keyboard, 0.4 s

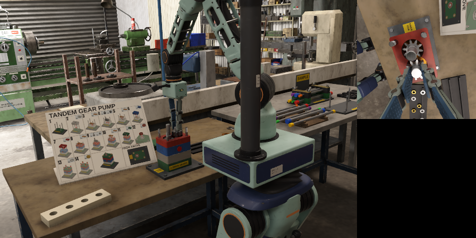R -30 420 1386, 0 100 0, -57 0 82, 21. Base. Camera 608, -1 27 96, 100 5 0

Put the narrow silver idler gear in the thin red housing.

> f8 x10
